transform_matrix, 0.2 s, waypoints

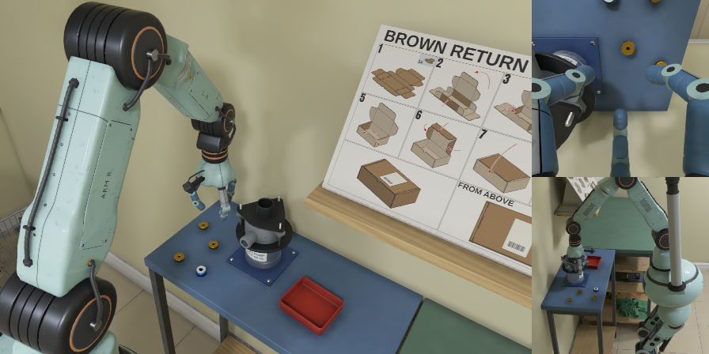R 430 104 151, 0 0 -100, 48 87 0, 60, tips 0 -38 147, 33 19 146, -33 19 147. Base. Camera -158 -442 834, 66 46 -59, 59 -81 4
matrix: -0.875 0.484 0.002 0.430 0.484 0.875 0.003 0.104 0.000 0.003 -1.000 0.151; gripper: 0.060; thumb: 0.000 -0.038 0.147; index: 0.033 0.019 0.146; middle: -0.033 0.019 0.147
base: 0.000 0.000 0.000

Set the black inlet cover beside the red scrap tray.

matrix: -0.875 0.485 -0.005 0.446 0.485 0.875 0.000 0.067 0.004 -0.002 -1.000 0.197; thumb: 0.000 -0.039 0.147; middle: -0.034 0.019 0.147
